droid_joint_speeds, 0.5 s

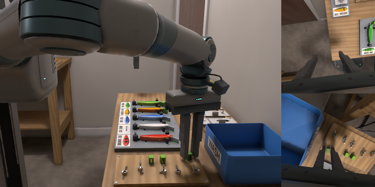R joints 109 53 -117 107 -82 76 -57, 575 -336 22, 0 0 -100, -95 -30 0, 19. L joints 93 63 -73 128 104 -105 68, 449 324 135, 0 0 -100, 2 -100 0, 80. Torso joints 624. Base. Camera 427 -909 350, 4 96 -28, 100 -4 0

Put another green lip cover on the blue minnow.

[0.00, 0.01, 0.00, 0.01, -0.01, -0.01, 0.01, 0.94, 0.00, 0.00, 0.00, 0.00, 0.00, 0.00, 0.00, 0.37, 0.000, 0.000, 0.000, 0.000]
